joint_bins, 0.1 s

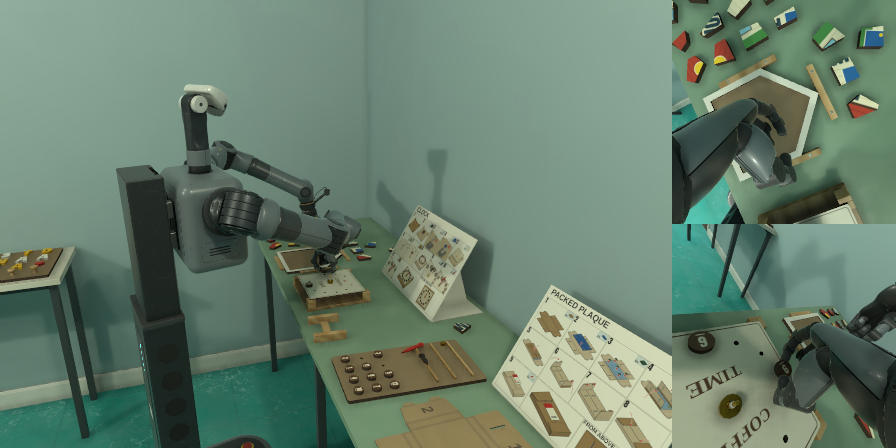R joints 65 8 -70 61 97 -57 -57, 519 175 51, -1 3 -100, -32 95 3, 10, tips 16 28 107, 26 64 109, 6 45 64, -14 42 56. L joints 71 77 -94 90 102 -53 111, 601 355 108, 8 -70 -71, -8 -71 70, 14, tips 17 -25 107, 26 -68 109, 6 -44 74, -13 -40 67. Torso joints 706. Base. Camera -291 -1381 830, 46 83 -32, 87 -49 -2

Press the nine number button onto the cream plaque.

128 128 128 128 128 128 128 0 128 128 128 128 128 128 128 128 128 128 128 128 128 128 128 128 128 128 128 37 128 128 128 128 128 128 128 128 128 128 128 128 128 128 128 128
